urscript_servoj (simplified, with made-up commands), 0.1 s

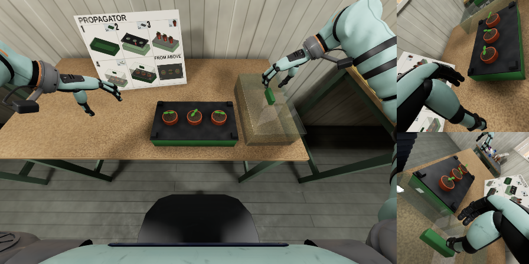R joints 65 65 -33 83 144 -106 -24, 538 -265 174, 0 1 -100, 4 100 1, 35, tips 13 15 104, 18 64 105, 3 63 105. L joints 28 82 1 125 119 -85 25, 429 279 192, 0 0 -100, -70 71 0, 72, tips 13 3 104, 18 -82 105, 4 -82 105. Torso joints 195. Base. Head 0 50. Camera 164 0 497, 49 0 -87, 0 -100 0
right: servoj([1.1302, 1.1376, -0.5680, 1.4545, 2.5097, -1.8458, -0.4156])
right: rq_move(143)
right: set_thumb([0.013, 0.015, 0.104])
right: set_index([0.018, 0.064, 0.105])
right: set_middle([0.003, 0.063, 0.105])
left: servoj([0.4954, 1.4249, 0.0256, 2.1882, 2.0771, -1.4922, 0.4328])
left: rq_move(26)
left: set_thumb([0.013, 0.003, 0.104])
left: set_index([0.018, -0.082, 0.105])
left: set_middle([0.004, -0.082, 0.105])
set_torso([0.195])
set_base([0.000, 0.000, 0.0000])
set_head([0.0000, 0.8683])

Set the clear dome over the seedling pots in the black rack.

right: servoj([1.1095, 1.1168, -0.5714, 1.3869, 2.5216, -1.8944, -0.5052])
left: servoj([0.4947, 1.4255, 0.0265, 2.1885, 2.0779, -1.4923, 0.4329])
left: rq_move(25)
left: set_middle([0.003, -0.082, 0.105])
